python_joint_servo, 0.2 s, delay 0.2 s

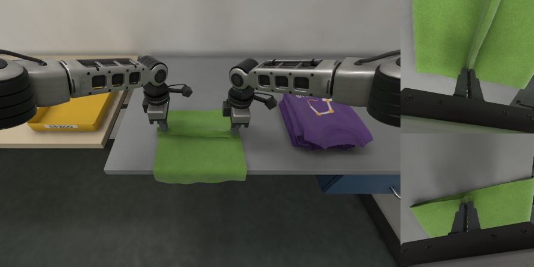R joints 83 17 -107 62 92 -69 136, 544 -110 832, 2 0 -100, -100 -1 -2, 4. L joints 82 17 -106 58 92 -70 -47, 556 120 834, 2 0 -100, -100 -1 -2, 4. Torso joints 430. Base. Head 0 49. Camera 118 0 1301, 66 0 -75, 0 -100 0
right.servo_j([1.443, 0.294, -1.875, 1.089, 1.598, -1.199, 2.373])
right.gripper.move(0.004)
left.servo_j([1.428, 0.289, -1.844, 1.018, 1.599, -1.214, -0.819])
left.gripper.move(0.004)
torso.move(0.430)
base.move(0.000, 0.000, 0.000)
head.move(0.001, 0.851)

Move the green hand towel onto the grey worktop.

right.servo_j([1.421, 0.273, -1.868, 1.036, 1.613, -1.210, 2.340])
right.gripper.move(0.000)
left.servo_j([1.406, 0.266, -1.836, 0.961, 1.616, -1.229, -0.857])
left.gripper.move(0.000)
head.move(-0.001, 0.849)
